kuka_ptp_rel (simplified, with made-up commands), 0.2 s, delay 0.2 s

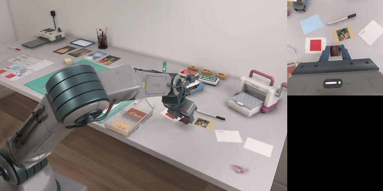R joints 100 40 77 111 -55 33 -160, 494 -350 41, 53 -17 -83, -30 -95 0, 36. Torso joints 159. Camera -273 -547 602, 77 37 -52, 44 -90 1

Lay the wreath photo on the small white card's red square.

PTP_REL {A1 -3.02, A2 -3.08, A3 -0.82, A4 0.80, A5 0.86, A6 0.65, A7 4.59}
GRIP(35.1)
